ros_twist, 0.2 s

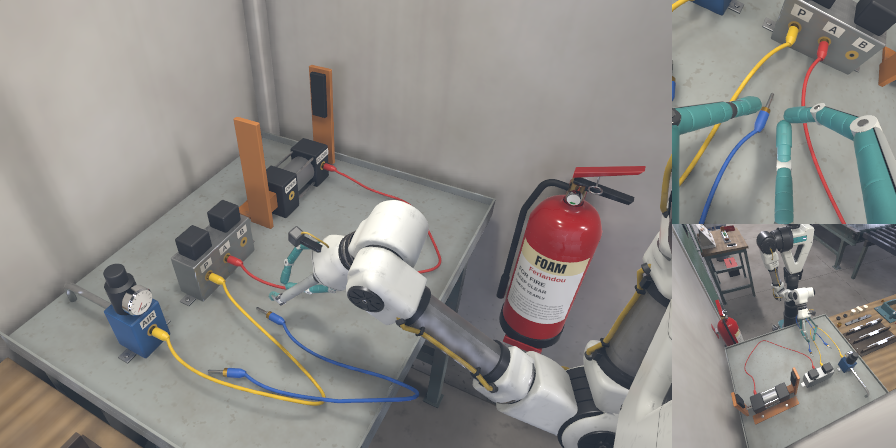R 552 -142 109, 69 -6 -72, -12 -99 -3, 17, tips 0 -31 199, 6 3 200, -5 3 199. Base. Camera 162 332 763, 39 -65 -65, -87 -50 -2

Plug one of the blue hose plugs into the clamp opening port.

twist: {linear: {x: -0.045, y: 0.026, z: -0.094}, angular: {x: -0.32, y: 0.21, z: -0.03}}
gripper: {position: 0.016}
thumb: {thumb_x: 0.000, thumb_y: 0.000, thumb_z: 0.000}
index: {index_x: 0.000, index_y: 0.000, index_z: 0.000}
middle: {middle_x: 0.000, middle_y: 0.000, middle_z: 0.000}
cmd_vel: {linear: {x: 0.000, y: 0.000}, angular: {z: 0.00}}
